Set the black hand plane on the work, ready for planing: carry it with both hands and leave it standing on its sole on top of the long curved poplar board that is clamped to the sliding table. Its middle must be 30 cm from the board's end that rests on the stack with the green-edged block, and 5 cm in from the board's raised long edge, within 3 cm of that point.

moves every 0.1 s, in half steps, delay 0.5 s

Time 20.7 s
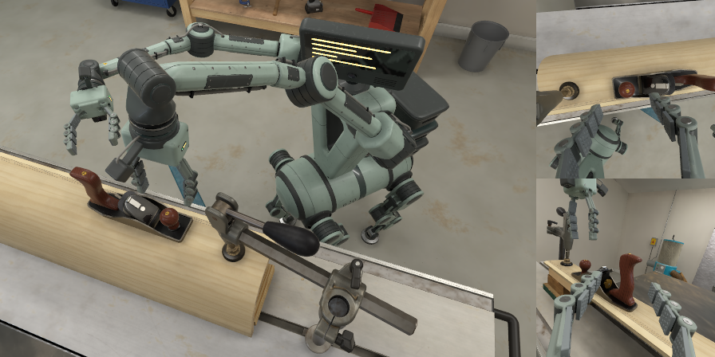C556 R400644373529497405404500470075e444661489 L451631334484598493404486524075e519613384

hold
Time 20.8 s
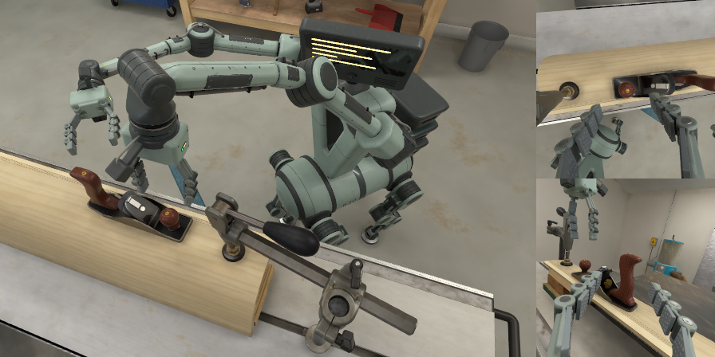C556 R400644373529497405404500470075e444661489 L451631334484598493404486524075e519613384

done
